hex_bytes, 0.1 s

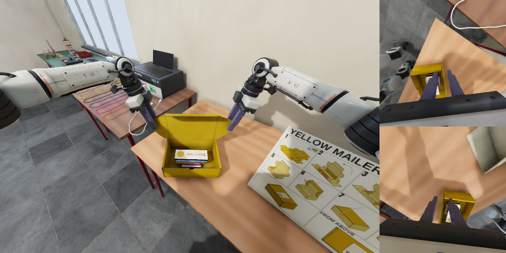R 184 390 441, -26 97 0, -1 0 -100, 36. L -161 389 445, 26 97 0, 2 0 100, 30. Base. Camera 573, 0 67 74, 100 0 0

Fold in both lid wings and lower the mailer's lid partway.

800800800800800800FFD800800800800800800FF1800800800
